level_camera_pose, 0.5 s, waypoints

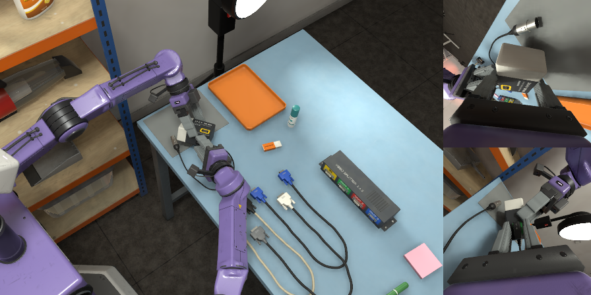R -17 1155 717, -44 31 84, 13 -91 40, 28. L -31 1163 787, 40 77 -50, 26 43 87, 75. Camera 2024, 3 85 52, 100 -4 0
R496789429456531584513409540028 L492791447540577450526543587075

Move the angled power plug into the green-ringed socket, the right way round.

R498785424456531584513409540028 L492790447540577450526542587064
